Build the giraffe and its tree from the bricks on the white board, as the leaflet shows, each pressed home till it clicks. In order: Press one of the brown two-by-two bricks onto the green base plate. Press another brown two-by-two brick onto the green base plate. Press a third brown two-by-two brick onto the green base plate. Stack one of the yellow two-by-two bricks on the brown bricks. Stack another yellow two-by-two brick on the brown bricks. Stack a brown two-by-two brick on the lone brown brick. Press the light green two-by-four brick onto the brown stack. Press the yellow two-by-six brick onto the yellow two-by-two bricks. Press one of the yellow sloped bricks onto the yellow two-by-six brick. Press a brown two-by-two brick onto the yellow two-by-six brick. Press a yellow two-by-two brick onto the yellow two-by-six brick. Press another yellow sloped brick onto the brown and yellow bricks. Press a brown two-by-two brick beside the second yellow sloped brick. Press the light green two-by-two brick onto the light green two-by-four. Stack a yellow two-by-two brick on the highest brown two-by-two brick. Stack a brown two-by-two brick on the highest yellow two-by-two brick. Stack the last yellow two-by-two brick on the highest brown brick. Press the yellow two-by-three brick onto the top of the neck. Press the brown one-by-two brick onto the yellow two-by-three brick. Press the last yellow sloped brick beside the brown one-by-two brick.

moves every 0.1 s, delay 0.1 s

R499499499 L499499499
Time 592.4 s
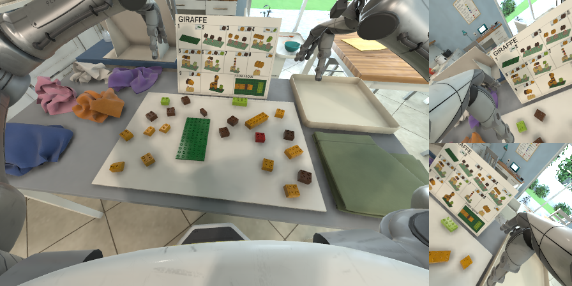C553 R575560371500600500494500600104t509490633i525612635m507613635r489613631e639552298 L456552388500600500506500400103t509510633i525388635m506387635r489387631e389538318

R499498499 L499498499
R499495499e499497502 L500495499e501497501
R500490499e499492501 L500490499e501492501
R500485498e499487501 L499485498e501487501
R499482498e499484502 L499482498e501484501
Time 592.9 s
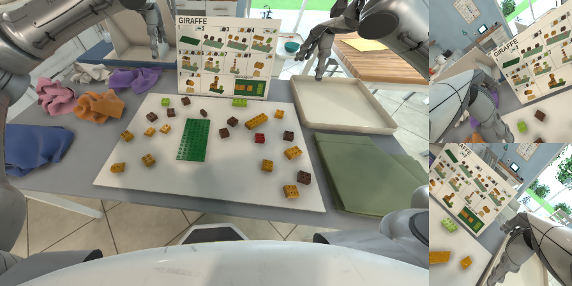C553 R575560371500600500494500600104t509490633i525612635m507613635r489613631e639552298 L456552389500600500506500400103t509510633i525388635m506387635r489387631e389538318

R499478499e498481502 L499479499e501481501
R499474499e498478503 L499475499e502477501
R499472499e498476503 L500472499e502476501
R499474499e498478503 L499474498e502478501
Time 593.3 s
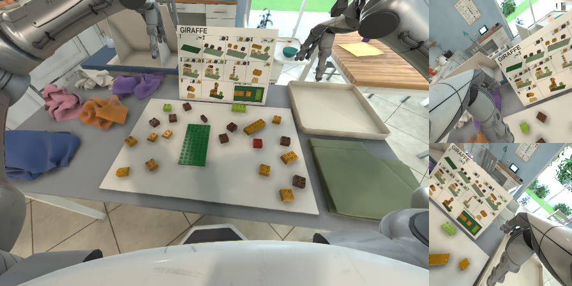C553 R575559371500600500494500600104t509490633i525612635m507613635r489613631e639552298 L456552388500600500506500400103t509510633i525388635m506387635r489387631e389538318

R500478499e498481502 L499478499e501481501
R500478499e499481502 L499478499e501480501
R499479499e499481502 L500479499e501480501
R499478499e499480502 L499478499e501480501
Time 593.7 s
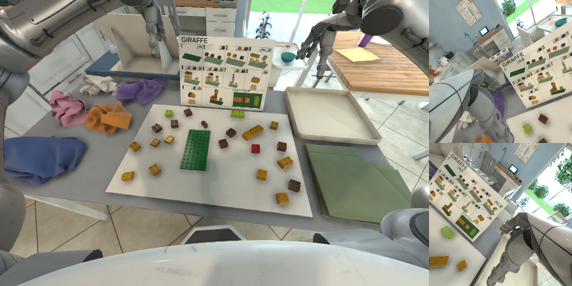C553 R575558371500600500494500600104t509490633i525612635m507613635r489613631e639551298 L456550388500600500506500400103t509510633i525388635m506387635r489387631e389537318

R499477498e499480502 L499478499e501480501
R499478498e499480502 L499478498e501480501
R499478499e499480502 L499478498e501480501
R500476499e499479502 L499477499e501479501
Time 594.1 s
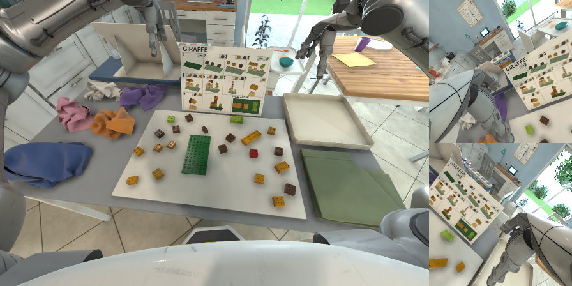C553 R575558371500600500494500600104t509490633i525612635m507613635r489613631e639551298 L456551388500600500506500400103t509510633i525388635m506387635r489387631e389537318

R500477499e499479502 L499478499e501479501
R499478499e499480502 L500478498e501479501
R499477499e498479502 L499477499e501479501
R499476498e498479502 L499476499e501478501
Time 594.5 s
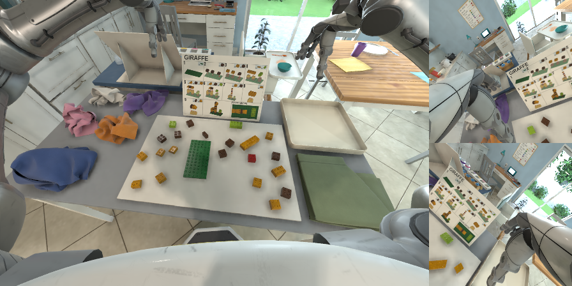C553 R575558371500600500494500600104t509490633i525612635m507613635r489613631e639551298 L456551388500600500506500400103t509510633i525388635m506387635r489387631e389537318

R499476498e499479502 L499477499e501479501
R499477499e499479502 L499477498e501479501
R499476499e499478502 L499476498e501478501
R499476499e499478502 L499476499e501478501
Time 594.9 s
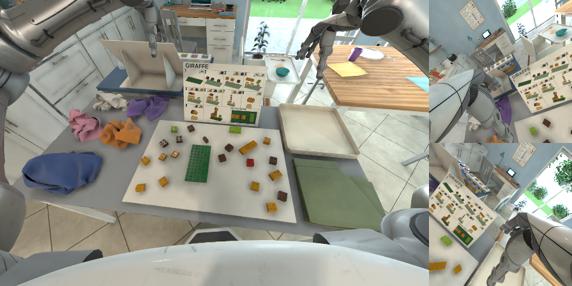C553 R575558371500600500494500600104t509490633i525612635m507613635r489613631e639551298 L456551388500600500506500400103t509510633i525388635m506387635r489387631e389537318

R499475498e498478502 L499476499e502478501
R500478498e499481502 L500478498e501480501
R500478499e498481502 L499478498e501480501
R499477499e498479503 L499477499e501479501
